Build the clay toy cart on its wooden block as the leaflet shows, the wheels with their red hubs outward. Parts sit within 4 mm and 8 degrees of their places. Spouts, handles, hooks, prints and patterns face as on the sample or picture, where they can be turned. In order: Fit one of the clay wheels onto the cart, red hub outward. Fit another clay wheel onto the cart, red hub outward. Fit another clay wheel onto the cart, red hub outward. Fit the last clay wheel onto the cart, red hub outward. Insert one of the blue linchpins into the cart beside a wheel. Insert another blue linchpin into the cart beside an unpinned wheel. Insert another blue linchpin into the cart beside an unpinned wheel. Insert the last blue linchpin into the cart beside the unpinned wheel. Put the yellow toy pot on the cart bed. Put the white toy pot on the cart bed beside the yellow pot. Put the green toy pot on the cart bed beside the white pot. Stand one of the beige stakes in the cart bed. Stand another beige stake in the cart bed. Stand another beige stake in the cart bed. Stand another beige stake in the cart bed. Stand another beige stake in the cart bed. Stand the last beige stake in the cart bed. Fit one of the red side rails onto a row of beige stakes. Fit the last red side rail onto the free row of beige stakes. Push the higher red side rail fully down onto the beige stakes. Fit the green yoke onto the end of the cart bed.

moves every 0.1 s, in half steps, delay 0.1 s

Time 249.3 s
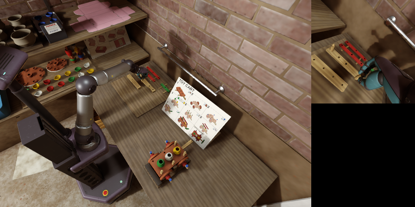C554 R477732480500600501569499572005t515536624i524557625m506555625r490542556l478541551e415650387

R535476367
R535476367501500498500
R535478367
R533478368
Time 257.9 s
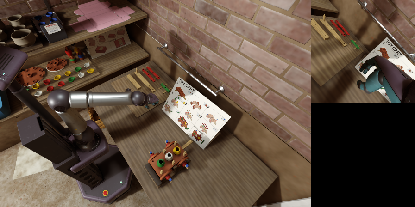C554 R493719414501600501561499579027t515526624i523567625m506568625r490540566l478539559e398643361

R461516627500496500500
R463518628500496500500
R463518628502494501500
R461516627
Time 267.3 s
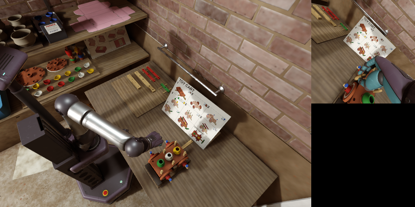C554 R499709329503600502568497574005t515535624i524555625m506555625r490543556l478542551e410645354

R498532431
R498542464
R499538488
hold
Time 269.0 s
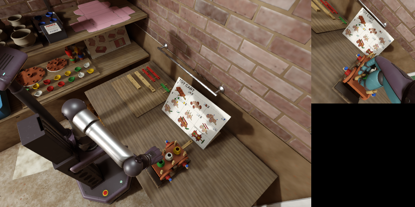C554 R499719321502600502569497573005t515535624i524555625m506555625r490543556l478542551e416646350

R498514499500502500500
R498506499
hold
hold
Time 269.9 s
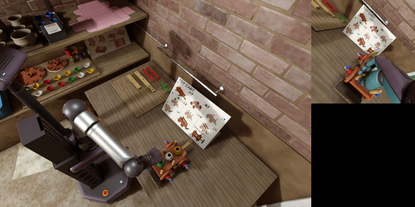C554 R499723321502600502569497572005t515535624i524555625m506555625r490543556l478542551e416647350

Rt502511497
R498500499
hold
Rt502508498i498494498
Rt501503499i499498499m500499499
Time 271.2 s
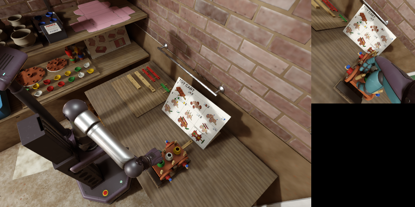C554 R499723321502600502569497572035t515522624i524572626m506571625r490541561l478540555e416647350

R498496499r500501503l500500502
R498478499r500500502
R498456499
R499436502l500500501
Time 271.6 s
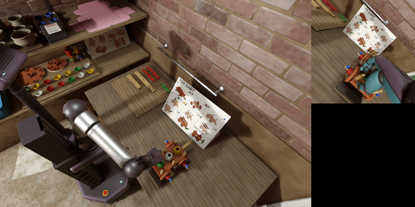C554 R499721321502600502569497572035t515522624i523572626m506572625r490541565l478540558e416647350

R499428508r500500501
R501446538
R502470573500502500500
R504498609500504500500l501499501
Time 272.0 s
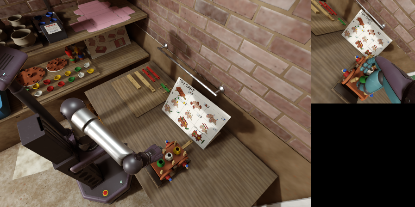C554 R499711324502600502569497572035t515522624i523572626m506572625r490540566l478540559e411645353

R504514624
R505522631499504502500
R504524633
R503526635500504500500
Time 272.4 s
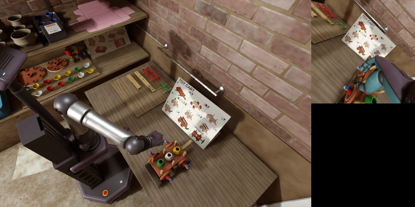C554 R501713346502600502571498570035t515522624i523572626m506572625r490540566l479539560e403644358

R499526633
R498526633500504500500
R496524632
R495524634500504500500
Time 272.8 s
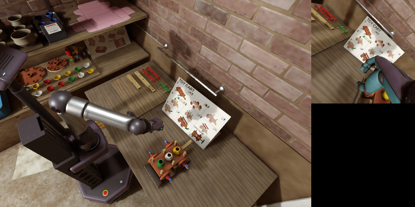C554 R501718369501600501572498569034t515522624i523572626m506572625r490540566l479539560e399643360

R493524633
R489524633500504500500
R489524633
R487526632500504500500
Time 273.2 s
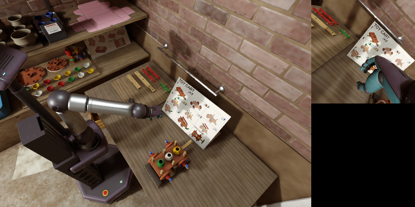C554 R500723396501600501574499567034t515522624i523572626m506572625r490540566l479539560e399643361

R487526632
R487524632501504498500
R489524633
R489524633500504500500
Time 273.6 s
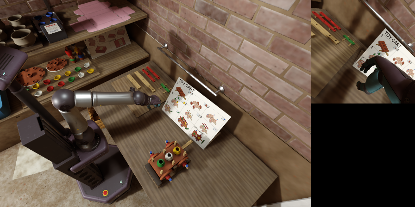C554 R498727417501600501575499566034t515522624i523572626m506572625r490540566l479539560e404644364

R487524632
R487524632500504500500
R487524632
R488524630502504501500
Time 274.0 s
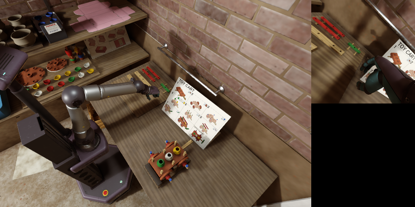C554 R496732443501600500577500564034t515522624i523572626m506572625r490540566l479539560e413646372

R488524630502504501500e542526573
R488524630e537530580
R488524630500504500500e531536586
R488524630500504500500
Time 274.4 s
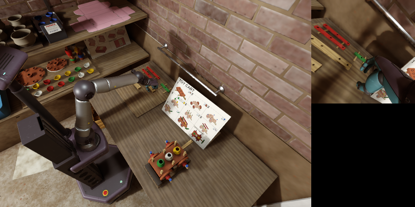C554 R494737467500600500578500563034t515522624i523572626m506572625r490540566l479539560e419651386

R487524632501504498500
R488524630501504498500
R487524632501504498500
R490524631500504500500
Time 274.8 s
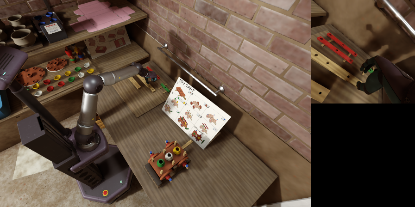C554 R492741487500600500579500561034t515522624i523572626m506572625r490540566l479539560e423660403

R489526629
R491530614502504501500
R491538593
R494542557
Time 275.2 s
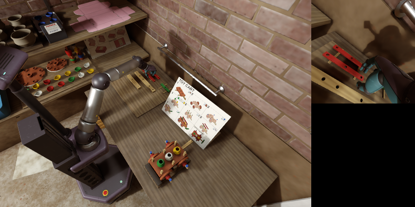C554 R491746510500600499581501559034t515522624i523572626m506572625r490540566l479539560e425674419

R496544524
R500530504
R499514497
hold
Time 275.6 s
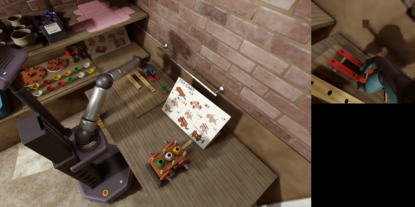C554 R490753515500600500581500559034t515522624i523572626m506572625r490540566l479539560e426678422

hold
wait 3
R501496494
hold
hold
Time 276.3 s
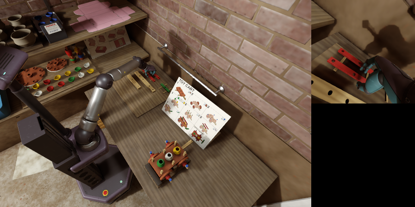C554 R490753515500600500581500559034t515522624i523572626m506572625r490540566l479539560e426678422

hold
hold
R499510497
R499520497
R499528497
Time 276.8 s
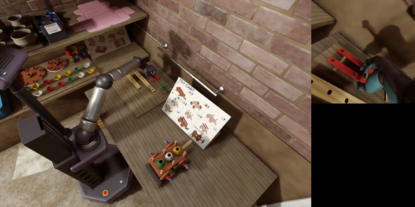C554 R490754515500600500581500559034t515522624i523572626m506572625r490540566l479539560e426678422

R499524497
R499514497
Rm501500500
R499506497
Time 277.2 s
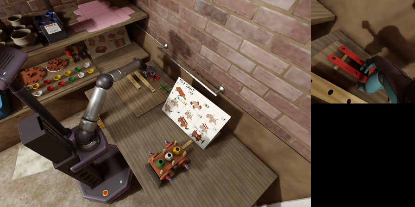C554 R490757515500600501581499559034t515522624i523572626m506571625r490540566l479539560e426679423

hold
hold
R496508498m500501501
R495510498
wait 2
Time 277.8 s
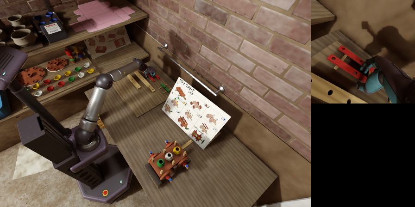C554 R490758515501600501581499559034t515522624i523572626m506570625r490540566l479539560e425679423

hold
hold
hold
Rt500505500i500494500m500495500
hold
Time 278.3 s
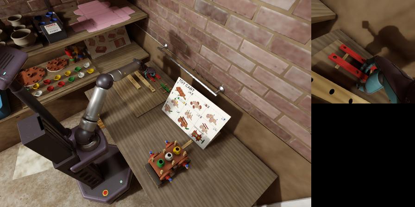C554 R490758515500600500581500559034t515522624i523571626m506571626r490540566l479539560e426679423

Ri500494500m500494500
Rt500504500i500494500m500494500
Rt500504500i500494500m500494500
Rt500504500i500494500m500494500
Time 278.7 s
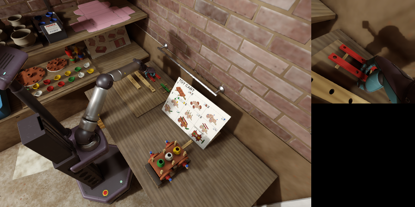C554 R490758515500600500581500559021t515528624i523564626m506564626r490540566l479539560e426679423

Rt500504500i500493499m500494499
Rt500499500i500497500m500494500
Rt500504499i500498499m500498499
Rt501509497i499497498m500498498r500500498l500501498
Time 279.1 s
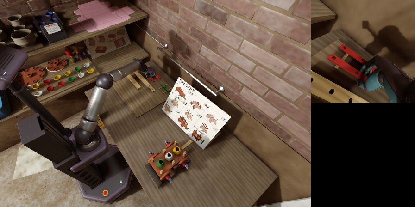C554 R490758515500600500581500559016t515528625i524559626m506558626r490540566l479539560e426679423

Rt501515496i499495498m500497497r500500497l501500497
Rt501513497
Rt501511497m499495498r500500497l501500497
Ri499493498m499494498r500500497
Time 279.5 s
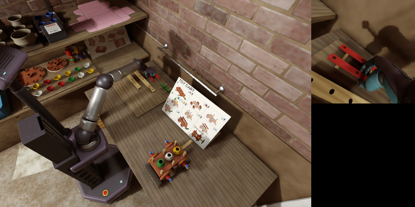C554 R490758515500600500581500559014t515531624i524560626m507560625r490540563l479539557e426679423

Rl500500498
Rr499500497l500500498
hold
Ri499494498m500495498r500500497l500501498
R499486497
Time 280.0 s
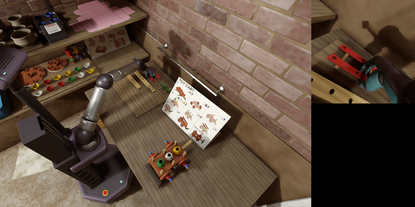C554 R490758515500600500581500559014t515530624i524559625m506559625r490540559l479539554e426679423

R499468497
R500440496500506500500r500501498l500501499
R501416492500514500500
R503412469500520500500
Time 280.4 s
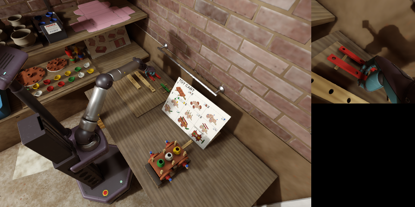C554 R490752514500600500582500557014t515530624i524559625m506559625r490541557l479541552e425677422

R510426430500526500500r499501499l500501499
R517446394500528500500
R521462376500528500500
R521470369500526500500r500502499
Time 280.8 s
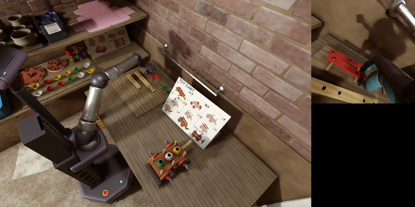C554 R492740502500600500590500544014t515530624i524559625m506559625r490542556l478542551e419666414

R522474367500526500500
R522476367500528500500
R522476367500528500500
R520476367500528500500
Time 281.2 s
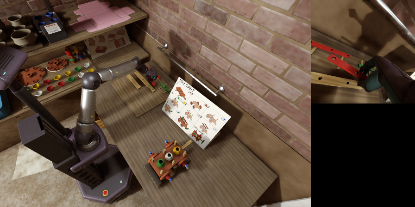C554 R496736480500600501596500529014t515530624i524559625m506559625r490543555l478542551e414657402

R520474367500526500500
R520474367500526500500
R522474367498526499500
R522476367498528499500
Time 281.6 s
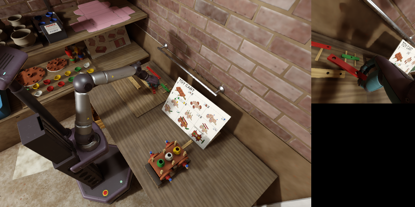C554 R499732456501600501599499513014t515530624i524559625m506559625r490543555l478542551e409650391

R521476369500528500500
R521476369500528500500
R519476368500526500500
R520476367500526500500
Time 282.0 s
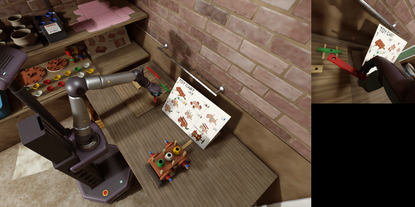C554 R503728434501600501600499496014t515530624i524559625m506559625r490543555l478542551e405647382

R520476367500526500500
R522476367500528500500
R521474369500528500500
R521476369500528500500
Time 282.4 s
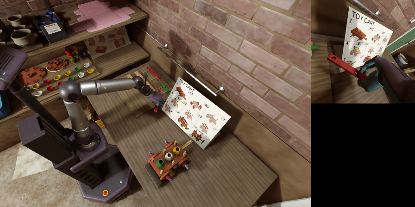C554 R507723408501600501598499478014t515530624i524559625m506559625r490543555l478542551e402645374

R519474368500526500500
R520476367501526498500
R519476368501526498500
R521476369500528500500
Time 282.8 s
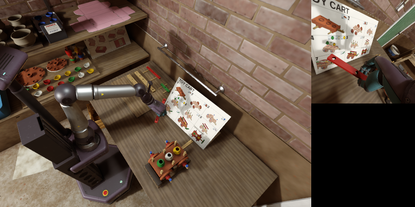C554 R510719387502600502593499464014t515530624i524559625m506559625r490543555l478542551e401644369

R521476369498528499500
R521476369498526499500
R519476368500526500500
R519474368500526500500
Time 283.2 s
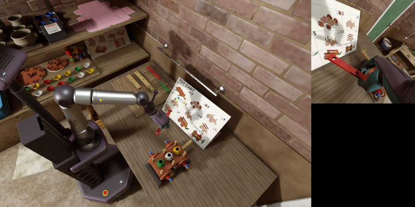C554 R514715365502600501586499450014t515530624i524559625m506559625r490543555l478542551e402644368

R521476369500528500500
R521476369501528498500
R521476369501528498500
R519476368501526498500
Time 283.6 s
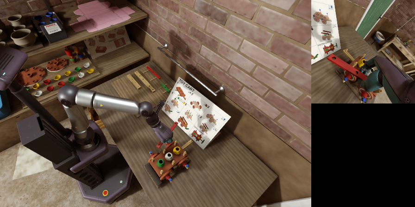C554 R518711339503600502575499434014t515530624i524559625m506559625r490543555l478542551e408645370

R519476368500526500500
R518486381500526500500
R515506402498526499500
R510528434498520499500
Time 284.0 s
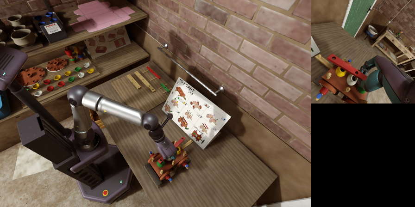C554 R521708320503600502565499424014t515530624i524559625m506559625r490543555l478542551e419648370

R504540467499512497500t502511497
R499536488
R497522497500502500500
R498508499
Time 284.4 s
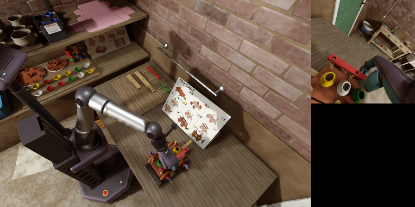C554 R523714313504600501560499420014t515530624i524559626m506559625r490543555l478542551e423649371

hold
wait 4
R497498501
hold
hold
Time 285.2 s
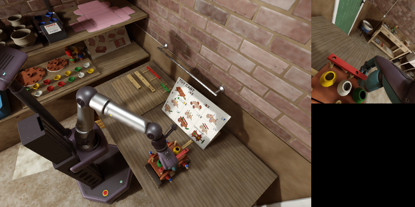C554 R523715314503600501560499420014t515530624i524559626m506559625r490543555l478542551e423649371

R497500501
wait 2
R498502499498502504500
R498504499496502505500
R500504500496502505500
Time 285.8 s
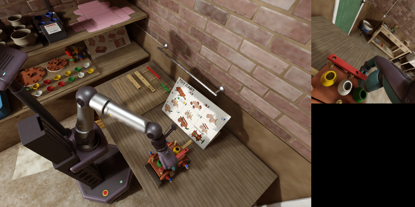C554 R522715314502600500559499419014t515530624i524559626m506559625r490543555l478542551e424649372

R498502499
R498504499
R498508499
R498512499
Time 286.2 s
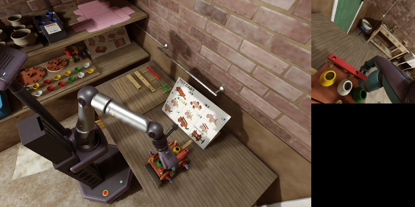C554 R522716314500600499559499419014t515530624i524559626m506559625r490543555l478542551e424650372

R498512499
R498508499
hold
hold
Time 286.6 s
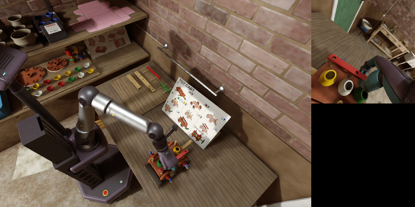C554 R523718314500600499559499419014t515530624i524559626m506559625r490543555l478542551e425650372

hold
R497506501
R497512501
R498512499
R498506499
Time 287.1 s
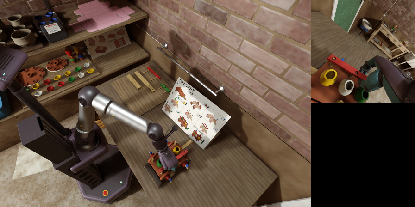C554 R523719314501600499559499419013t515530624i524559625m506559625r490543555l478542551e425650372

hold
Rt500504499i499497499m500498499
Ri499496499
Rt499503499
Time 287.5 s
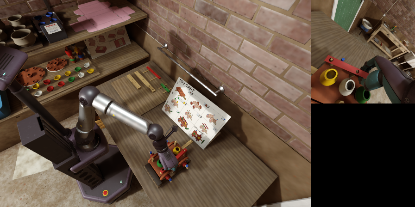C554 R523720314500600499559499419001t516538622i523555624m506554623r490543555l478542551e425650372

Rt500503499i500498499
Rt500501500i500499500
Rt501499500i500502500m500502500
Rt500497500i500504500m500504500
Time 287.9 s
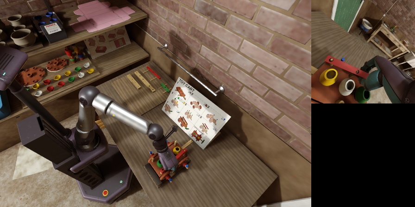C554 R523720314500600499559499419002t516538623i523555624m506554623r490543555l478542551e425650372

Rt500495500i500506500m500506501
Rt499487501i500514501m500514502r500498504l500498504
Rt499487502i501513501m500513502l500499503
Rr500498507l501498506
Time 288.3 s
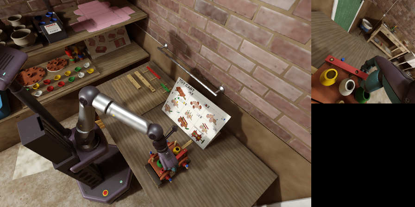C554 R523720314500600499559499419025t515527623i523567625m506566625r490542558l478540553e425650372

Rt500496501m500505501
Rr500500503l500500503
Rt500499500r500500502l500500502
Rr500500502l500500502
R498496499r500500502l501499502
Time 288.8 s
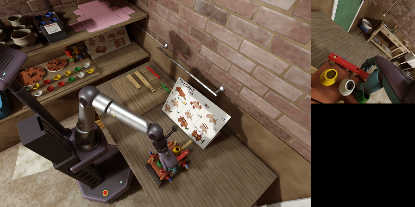C554 R523720314500600499559499419033t515522624i524571625m506571625r490541564l478540558e425650372

R498478499r500500502
R497456501500498500500
R497438507500494500500r500499501
R495436522500488500500
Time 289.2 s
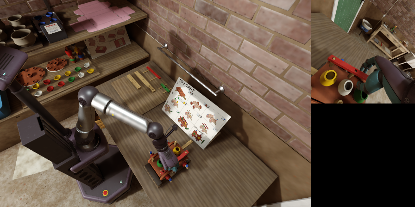C554 R522714314500600499560499420034t515522624i524571625m506571626r490541566l479539560e424649372

R492458558500482500500
R488488595500476500500
R485512622500474500500
R483522631500472500500
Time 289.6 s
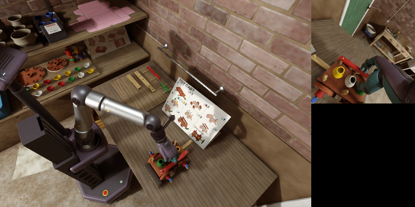C554 R521710328501600499569499428034t515522624i524571625m506571626r490540566l479539560e415647372

R483524631502472501500
R483524631502472501500
R485524631502474501500
R484524633500474500500
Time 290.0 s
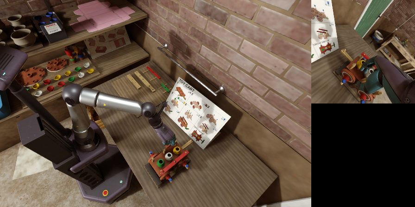C554 R518715354500600499582499442034t515522624i524571625m506571626r490540566l479539560e408645372

R484524633500472500500
R482524632500472500500
R483524631502472501500
R483522631502472501500
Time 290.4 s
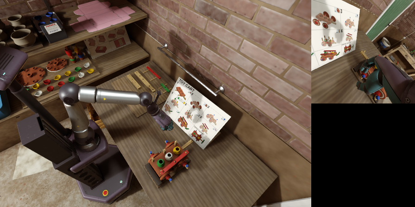C554 R516719375501600499589499455034t515522624i524571625m506571626r490540566l479539560e405645373

R485522631502472501500
R485524631500472500500
R485524631500472500500
R483524631500474500500
